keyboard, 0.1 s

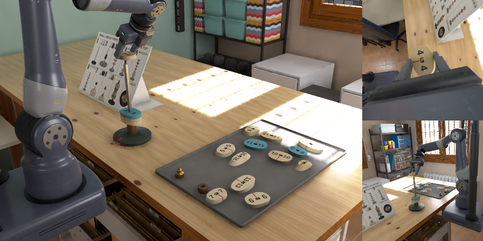R -192 328 1231, -46 77 45, 69 0 72, 56. Base. Camera 647, -1 43 90, 100 3 0

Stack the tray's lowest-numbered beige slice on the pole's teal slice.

> f2 x6
